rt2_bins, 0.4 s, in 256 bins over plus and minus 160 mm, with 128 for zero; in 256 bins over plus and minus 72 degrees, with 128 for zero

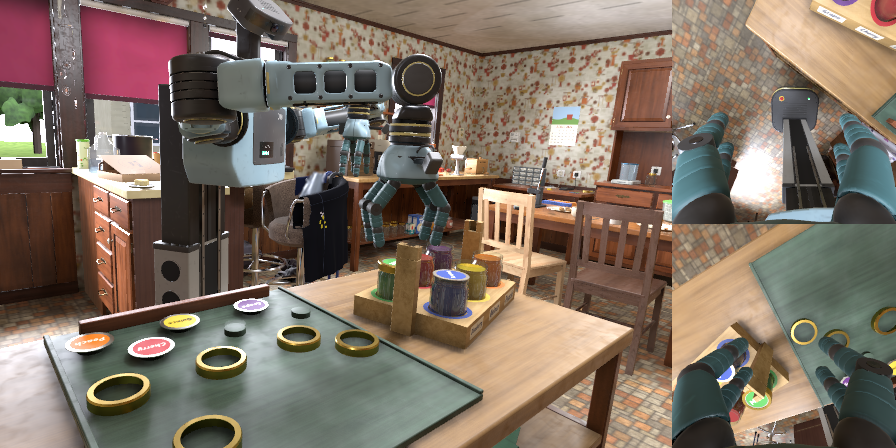R 516 -410 203, 1 0 -100, -86 -50 -1, 72, tips 18 -45 131, 19 44 131, -19 44 131, -19 -44 131. L 320 102 259, 0 0 -100, 0 -100 0, 112, tips 19 66 131, 19 -66 131, -19 -66 131, -19 66 131. Base. Camera 587 -1066 340, -25 95 -19, 96 27 5

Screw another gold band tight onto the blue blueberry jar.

0 94 66 96 128 128 158 89 128 128 128 128 128 128 128 128 128 128 128 128 128 128 128 128 128 128 0 128 128 128 128 128 128 128 128 128 128 128 128 128 128 128
